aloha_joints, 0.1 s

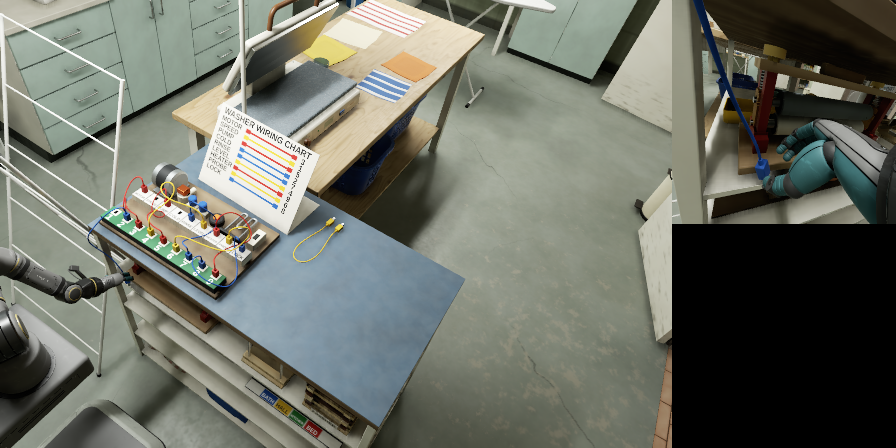R joints -70 80 -29 106 53 -33 66, 473 187 705, 46 34 -82, 76 -63 16, 32, tips 13 17 105, 18 62 105, 3 62 106. Torso joints 574. Base. Camera -61 -834 2156, 62 28 -73, 52 -84 12
[-1.222, 1.401, -0.503, 1.858, 0.918, -0.575, 1.159, 0.40, 0.013, 0.017, 0.105, 0.018, 0.062, 0.105, 0.003, 0.062, 0.106, 0.574, 0.000, 0.000, 0.000]

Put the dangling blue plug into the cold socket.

[-1.145, 1.453, -0.510, 1.773, 0.733, -0.574, 1.192, 0.40, 0.013, 0.017, 0.105, 0.018, 0.061, 0.105, 0.003, 0.061, 0.105, 0.574, 0.000, 0.000, 0.000]
